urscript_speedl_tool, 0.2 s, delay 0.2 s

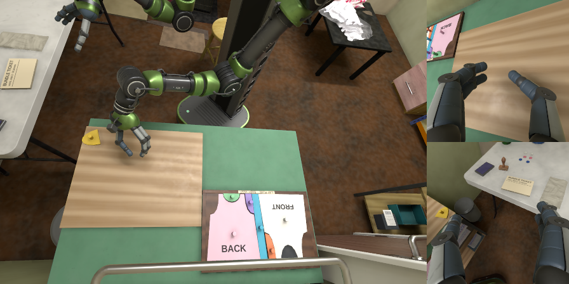R -419 554 609, -65 62 -44, -56 0 83, 126, tips 0 -75 146, 12 74 147, -12 74 147. L -166 669 225, 27 67 -69, -92 40 3, 36, tips 0 27 146, 12 -26 147, -12 -26 147. Base. Camera 766, 14 91 38, 99 -15 0

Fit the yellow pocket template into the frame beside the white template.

speedl(in_tool([0.000, 0.000, 0.000, 0.00, 0.00, 0.00]), a=5) # right
rq_move(0) # right
set_thumb([0.000, 0.000, 0.000]) # right
set_index([0.000, 0.000, 0.000]) # right
set_middle([0.000, 0.000, 0.000]) # right
speedl(in_tool([0.032, 0.211, -0.089, -0.38, 0.23, 0.38]), a=5) # left
rq_move(180) # left
set_thumb([0.000, 0.000, 0.000]) # left
set_index([0.000, 0.000, 0.000]) # left
set_middle([0.000, 0.000, 0.000]) # left
set_base([0.000, 0.000, 0.00])
